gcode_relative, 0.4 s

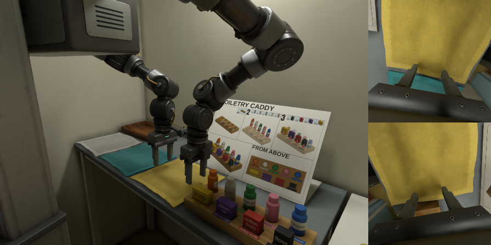R 313 -234 845, 1 3 -100, 96 -27 0, 60. L 365 -63 846, 1 4 -100, -96 27 0, 60. Camera -291 -528 1219, 84 47 -27, 49 -87 -1

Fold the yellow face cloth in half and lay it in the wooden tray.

T1 G91 G1 X-0.7 Y0.0 Z-23.3
T2 G91 G1 X0.6 Y-0.3 Z-24.0
